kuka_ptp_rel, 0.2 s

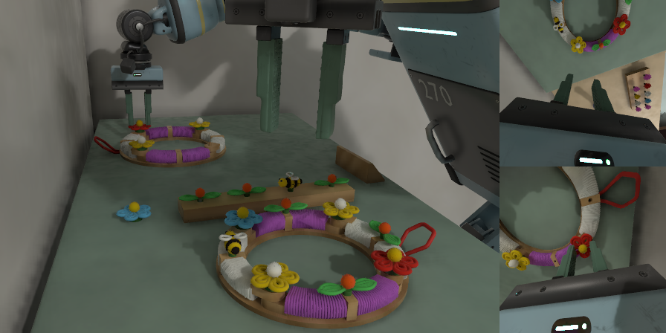R joints 132 41 -114 62 -76 77 -79, 644 -385 57, 1 0 -100, 99 12 1, 27. L joints 140 63 -86 116 105 -103 116, 444 304 220, 1 0 -100, -87 49 -1, 36. Torso joints 322. Base. Camera 533 656 305, -13 -93 -33, -99 14 2

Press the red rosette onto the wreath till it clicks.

R: PTP_REL {A1 -0.11, A2 -0.04, A3 0.00, A4 -0.08, A5 -0.01, A6 -0.08, A7 -0.03}
R: GRIP(29.1)
